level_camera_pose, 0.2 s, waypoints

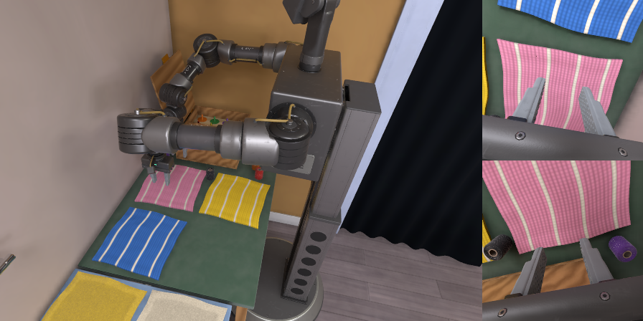R -226 844 1006, 1 100 0, -97 1 24, 45. L -269 844 831, 0 100 -1, -97 1 24, 45. Base. Camera 969, 4 65 76, 100 -6 0
R444711502501600500403501524045 L433711458500600499403501524045 B500500500

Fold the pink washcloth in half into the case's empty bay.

R441718503500600500402500520045 L432718459500600500402500520045
